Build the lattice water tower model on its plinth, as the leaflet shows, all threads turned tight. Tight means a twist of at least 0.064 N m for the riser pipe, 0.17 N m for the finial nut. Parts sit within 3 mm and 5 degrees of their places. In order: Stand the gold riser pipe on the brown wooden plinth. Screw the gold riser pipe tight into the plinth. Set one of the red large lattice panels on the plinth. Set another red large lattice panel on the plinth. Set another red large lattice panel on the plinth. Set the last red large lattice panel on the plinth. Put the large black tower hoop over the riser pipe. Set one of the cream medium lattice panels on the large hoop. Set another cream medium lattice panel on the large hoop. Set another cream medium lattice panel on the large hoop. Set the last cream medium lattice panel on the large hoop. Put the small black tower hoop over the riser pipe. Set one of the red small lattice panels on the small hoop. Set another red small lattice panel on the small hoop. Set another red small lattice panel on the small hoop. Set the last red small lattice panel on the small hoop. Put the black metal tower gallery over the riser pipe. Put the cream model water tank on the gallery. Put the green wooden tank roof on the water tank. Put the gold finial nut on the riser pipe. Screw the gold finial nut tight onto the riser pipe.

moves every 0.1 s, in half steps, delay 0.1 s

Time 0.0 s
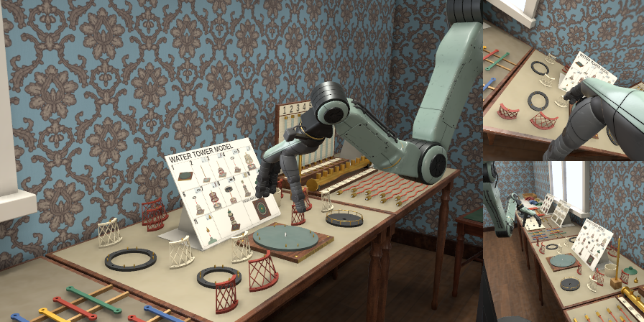C512 R524583534500600500441500581115t519487648i527625649m505626650r484626645e610565553

hold
R503500513
R506500531
R508500545
R507500549
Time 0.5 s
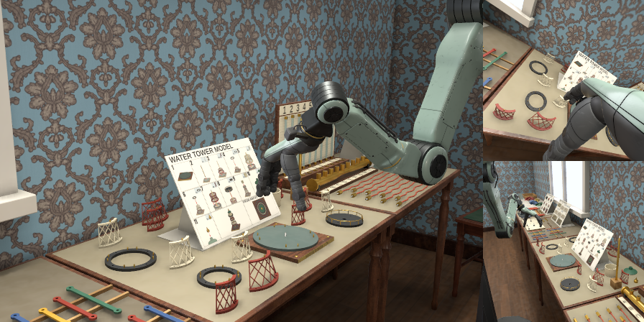C512 R525583539500600500441500581115t519487648i527625649m505626650r484626645e611565555

R505500535
R502500514
hold
R500500500
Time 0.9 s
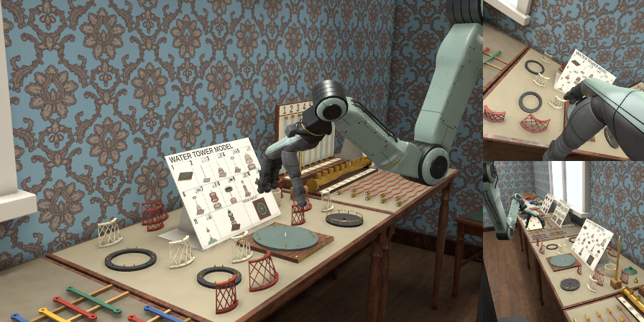C512 R526583545500600500441500581115t519487648i527625649m505626650r484626645e614567558

hold
hold
Ri501500500m501500500r500488501
Ri502500500m502500500r500451492
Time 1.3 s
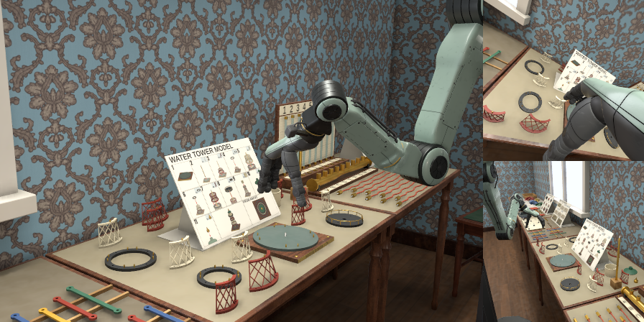C512 R526583545500600500441500581115t519487648i527625649m505626650r484626645e614567558

Ri503500500m502500500r502430465
Rm502500500r503441438
Rr504473445
Rr501495471
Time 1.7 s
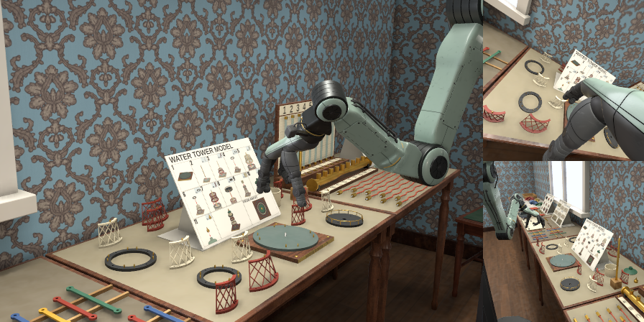C512 R526583545500600500441500581115t519487647i530625649m507626650r486553610e614567558

Rr500500491
Ri500499500
R503500513t500504501i500494501m500496500r500500499
R505502529t500507501i500491501m500493500
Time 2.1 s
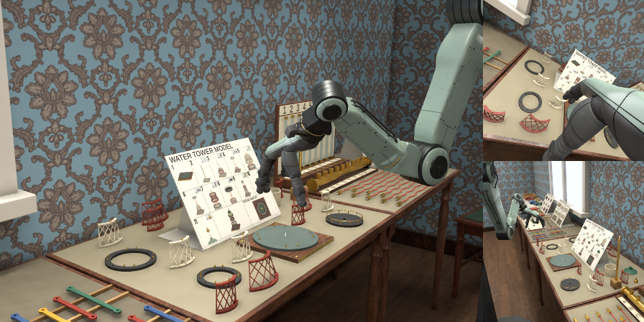C512 R526583545500600500441500581115t519487647i530625649m508626650r487548580e614567558

R509506553501500498500t500510501i500489500m500490500
R511506573505498494500t500510500i500490500m500490500
R511508588510498490500t500510500i500490500m500489500
R512508597517496485500t500510500i500490500m500489500
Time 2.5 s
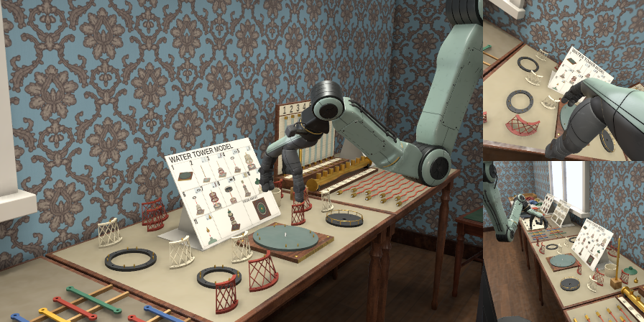C512 R528584559503600503440500580093t520499649i530610650m508614650r487548580e616568563

R512510600519496482500t500511500i500489500m500489500
R512510600521496481500t500511500i500489500m500489500
R512510600522494479500t500511500i500489500m500489500
R512510600523494478500t500510500i500489500m500489500
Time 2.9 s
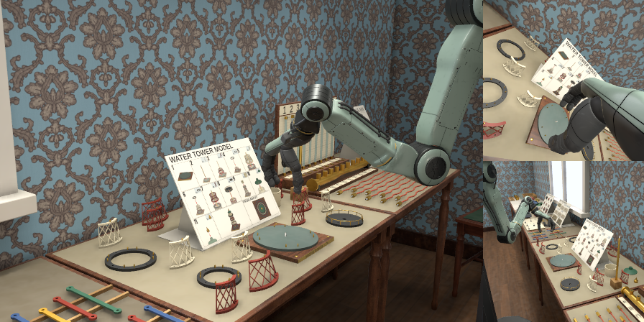C512 R531586581517597517437498578066t520512649i530596650m508599650r487548580e618569568

R512510600523496478500t500510500i500489500m500489500
R512510600523496478500t500509500i500495500m500489500
R511510601525494479500t500509500i500495500m500495500
R513510602525494479500t500503500m500495500
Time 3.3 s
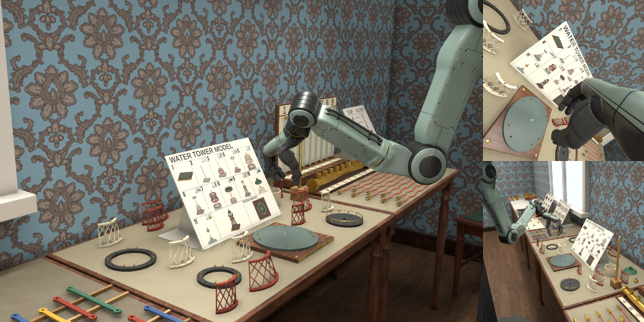C512 R535588605533589533434497575041t520524649i530585650m508585650r487548580e618570572

R514510601525494479500t500503500
R512512600525494479500i500498500m500499500
R512512600523494478500t500508499i500495499m500497499r500500498
R511512601522494479500t500503500i501500500m500499500r500500501
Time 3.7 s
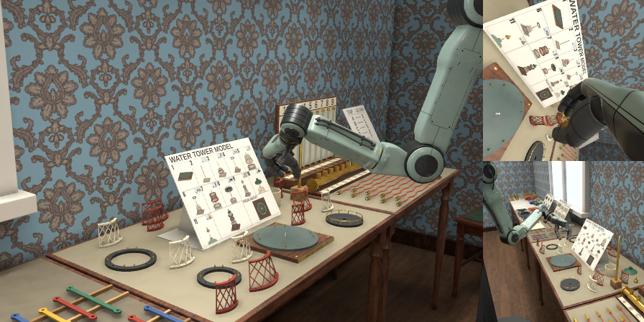C512 R538590625544577547431496572035t520528649i530582650m508582650r487548580e618570576

R513512602523494480500r500500501
R514512601523494480500i500502500r500500501
R514510601523494480500
R513510602522492482500t500499500
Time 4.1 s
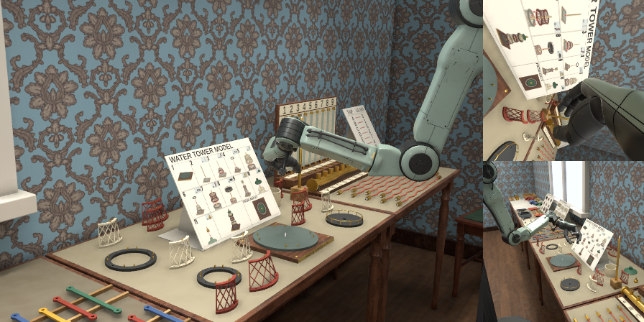C512 R542592651555558561427497569031t520531649i531581650m508581650r487548580e618569580

R513512602521492481500
R513512602521494481500
R513512602521494483500
R513512602518492484500
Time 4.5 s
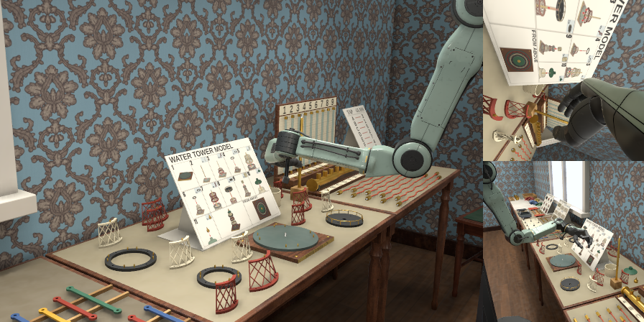C512 R546594675560539570424498565032t520530649i530581650m508581650r487548580e616569585

R515512602517492485500
R515512602516492487500
R514510604514494488500
R513510602510494490500
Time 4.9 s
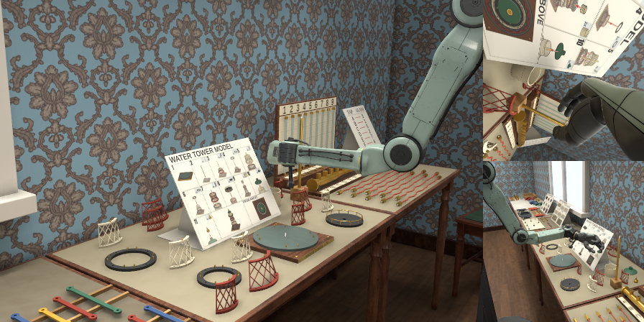C512 R549596698560523576422499562032t520530649i530581650m508581650r487548580e613567592

R512508597507496495500
R511506588
R508504570
R504504549
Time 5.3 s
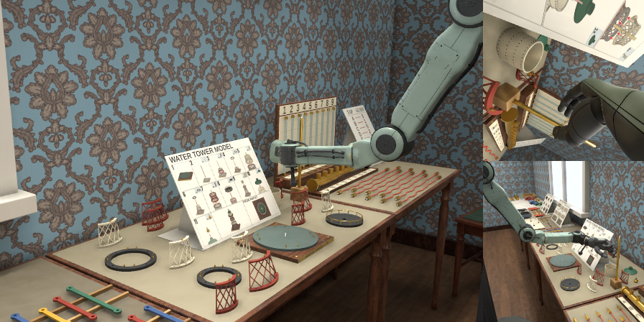C512 R553597719561517578421500562032t520530649i530581650m508581650r487548580e608562603

R503502528
R500500510
hold
hold
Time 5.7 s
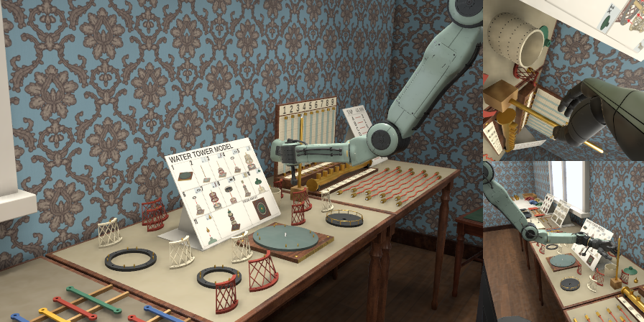C512 R553598724560517578421500561032t520530649i530581650m508581650r487548580e606560608

R502500501
R507500511
R513502518500498500500
R518502525
R521502525
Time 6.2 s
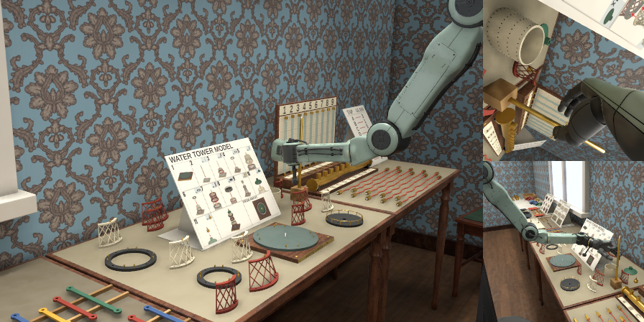C512 R555598726559517579420500560032t520530649i530581650m508581650r487548580e607560609

R518500522
R513502518
R508500512
hold
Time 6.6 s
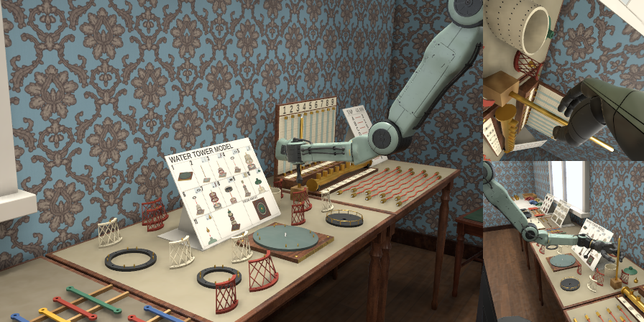C512 R558598731559518579420499560032t520530649i530581650m508581650r487548580e608559611

hold
hold
Rt500504500i500498500m500496500
Rt500506500i500496500m500495500
Rm500495500
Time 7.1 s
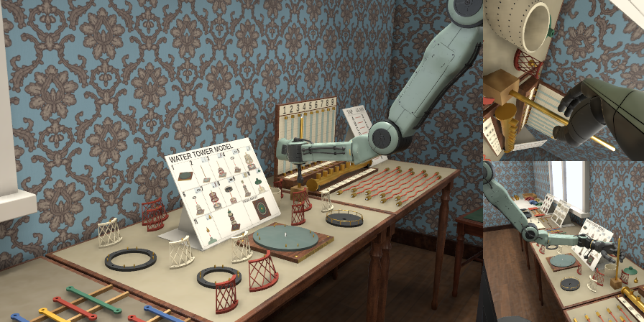C512 R559598732559517579420500560031t520531649i530581650m508581650r487548580e608559611

Rt500505500i500496500m500495500
Rt500504500i500496500m500495500
Rt500504500i500496500m500495500
Rt500505500i500496500m500495500
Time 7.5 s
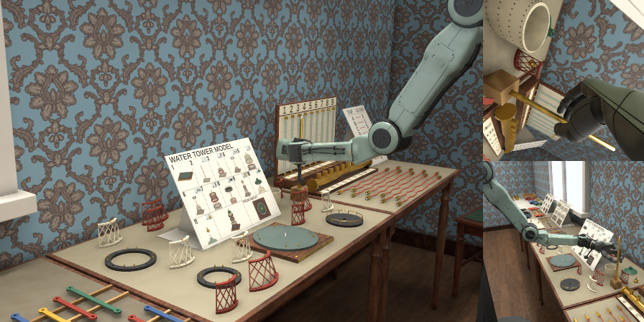C512 R559598732559517579420500560018t520538649i530576650m508574650r487548580e608559611

Rt500505500i500496500m500495500
Rt500505500i500496500m500495500
Rt500500499i500496500m500500499
Rt500500499i500495500m500500499
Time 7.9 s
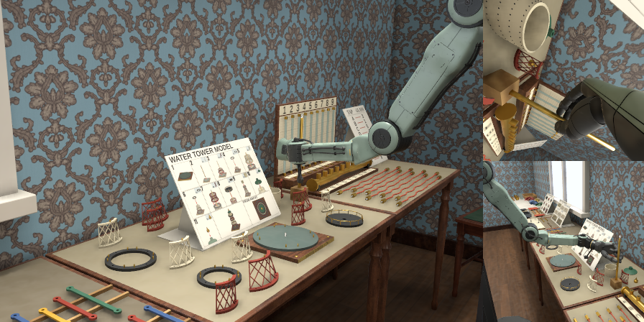C512 R559598732559517579420500560010t520541649i531571650m508569651r487548580e608559611

Rt500503499i500501500m500498499
Rt500511498i499498499m500494499r500500499
Rt501517495i499496498m500492497r500500496
Rt502520493i499492497m499490495
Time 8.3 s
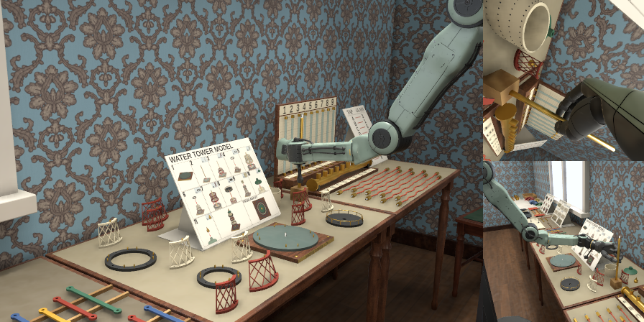C512 R559598732559517579420500560008t520542649i530570650m508569650r487548580e608559611

Rt502519494m499489495r500500496
Ri499492497r500500497
Rr500500497
R500490500r500500497
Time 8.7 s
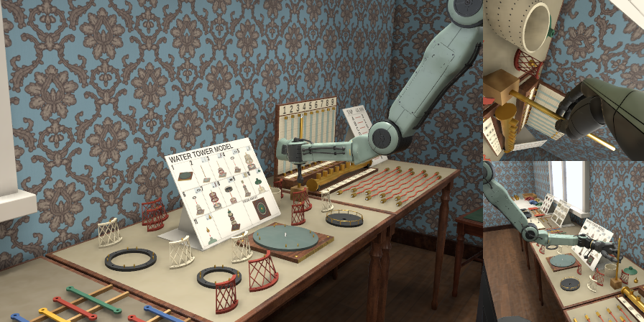C512 R559598732559517579420500560006t520544649i531569650m508569650r487548575e608559611

R500474500r500501497
R500456500
R500442500t501518494m499489495r500501497
R500442500
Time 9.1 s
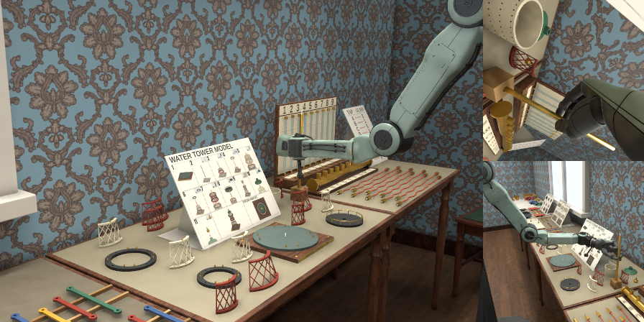C512 R559593732559518579420500560006t520544649i531569650m508569650r487549571e609560610

R500454500
R500472500r500502498
R500488500
R500496500
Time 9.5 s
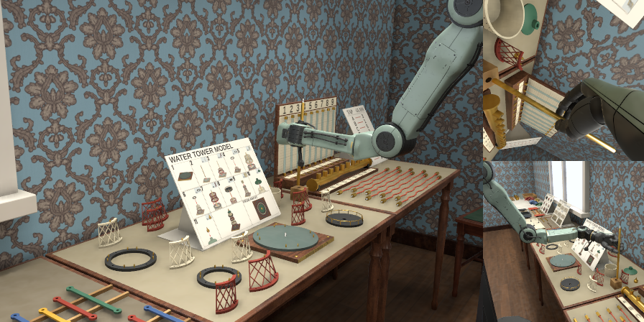C512 R559583732559518579420500560006t520544649i531569650m508568650r487550568e610561609

hold
hold
R491496482
R482492465
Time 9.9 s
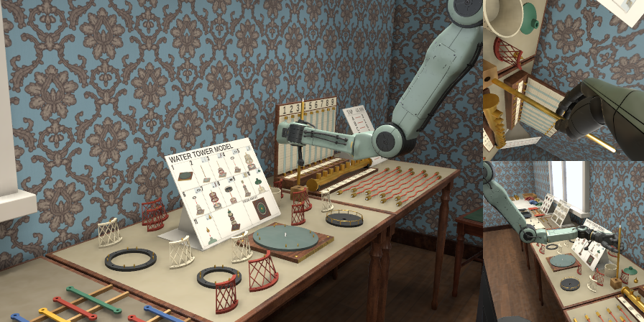C512 R559583732559518579420500560006t520544649i531569650m508568650r487552567e610561609

R473490447
R467488435
R468490428
R466490427501502498500
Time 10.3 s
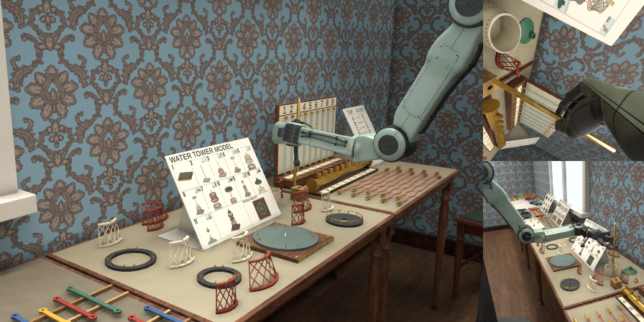C512 R553581721559518579420500560006t520544649i531569650m508568650r487552567e610563603

R469490424
R472490423
R475492423500502500500
R476494422500504500500
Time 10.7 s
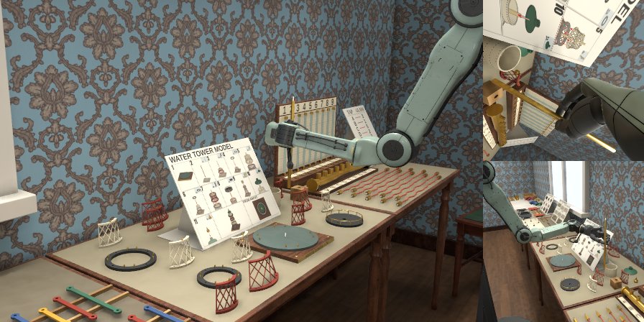C512 R547579706559517579420500560006t520544649i531569650m508568650r487552567e610565596

R480496420
R480498420
R483498419498504499500
R487500418
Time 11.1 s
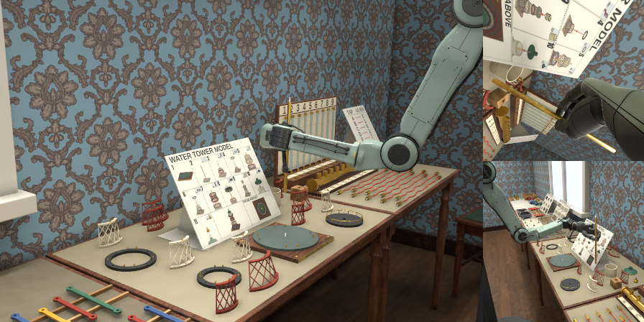C512 R541578686560517578421499561006t520544649i531569650m508568650r487552567e610566590

R488502419
R490504420
R491506418500504497500
R494508418
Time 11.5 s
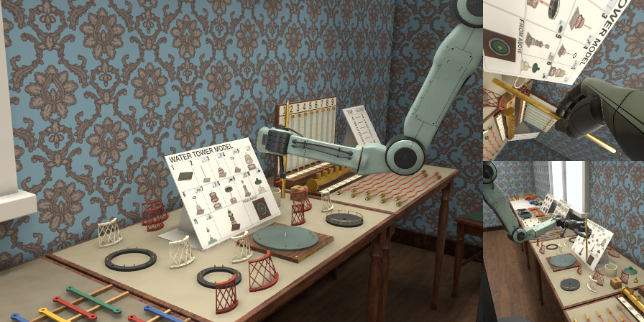C512 R538579668561518577421500562006t520544649i531569650m508568650r487552567e611567584

R494508418
R495510417498502499500t501517494m499489494
R495512417
R495512419498504499500
